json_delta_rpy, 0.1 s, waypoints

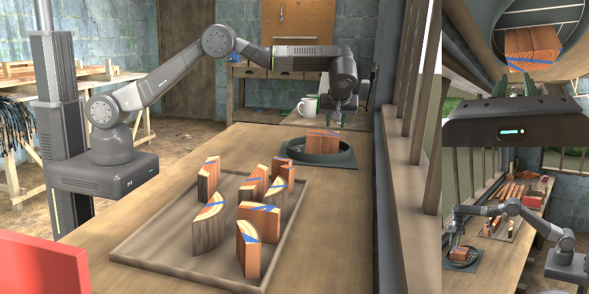R 773 250 115, -8 64 -77, -99 -12 0, 34. Base. Camera 861 -1008 402, -35 89 -29, 93 37 0

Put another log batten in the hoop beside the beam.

{"arm": {"position": {"x": -3.0, "y": -16.9, "z": 17.0}, "rotation": {"roll": 0.0, "pitch": -0.2, "yaw": -0.3}}, "base": {"forward": -0.2, "left": 0.3, "turn_left": 0.0}}
